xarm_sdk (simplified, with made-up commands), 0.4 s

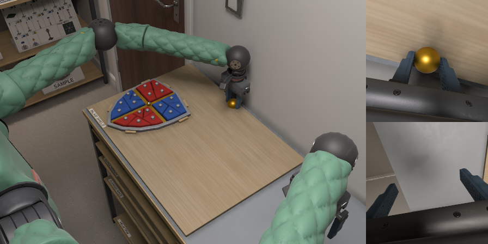R 622 -581 272, 0 0 -100, 0 100 0, 110. L 930 14 27, 0 0 -100, -6 100 0, 43. Base. Camera 82 -834 1084, 42 58 -70, 81 -59 -1
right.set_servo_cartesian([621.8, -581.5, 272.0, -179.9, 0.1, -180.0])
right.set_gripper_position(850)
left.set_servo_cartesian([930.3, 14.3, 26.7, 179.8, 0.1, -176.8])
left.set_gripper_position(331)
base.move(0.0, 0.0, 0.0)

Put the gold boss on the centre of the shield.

right.set_servo_cartesian([621.9, -581.6, 271.9, -179.9, 0.1, -180.0])
left.set_servo_cartesian([930.0, 14.2, 42.3, 180.2, 0.2, -176.8])
left.set_gripper_position(255)
